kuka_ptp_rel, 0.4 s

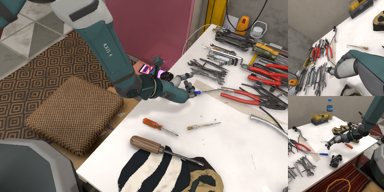R joints 33 61 102 -43 106, 638 -336 474, 96 7 -26, -7 -87 -49, 0, tips 36 41 123, 18 60 107, 5 48 120. Torso joints 286. Camera 80 -556 1086, 53 37 -76, 58 -82 0

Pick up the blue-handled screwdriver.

PTP_REL {A1 0.96, A2 0.59, A3 -1.68, A4 -3.70, A5 -32.62}
GRIP(0.1)
